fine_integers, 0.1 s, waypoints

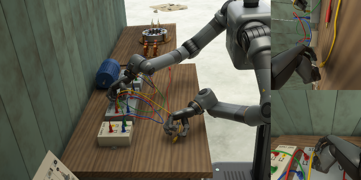R 668 118 87, -2 65 -76, 98 -13 -14, 4, tips 17 32 108, 25 61 109, 6 44 75, -13 40 67. L 393 321 31, 21 74 -64, -97 10 -20, 10, tips 17 -28 108, 26 -65 109, 6 -44 75, -13 -40 67. Base. Camera 361 1353 814, 15 -87 -47, -99 -12 -10
66837,11757,8747,-19405,-16212,-5675,412,1724,3180,10772,2525,6120,10876,560,4363,7495,-1311,4034,6684,39329,32087,3147,-16343,16498,5338,991,1715,-2807,10775,2564,-6532,10858,560,-4365,7488,-1311,-4027,6668,0,0,0

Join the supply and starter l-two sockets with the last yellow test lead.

66860,11716,8703,-19426,-16218,-5653,448,1714,3177,10771,2533,6111,10880,560,4365,7507,-1326,4068,6683,39305,32286,547,-15595,17086,4933,1035,1758,-2794,10704,2601,-6564,10852,560,-4344,7422,-1328,-4040,6552,-1,0,-1
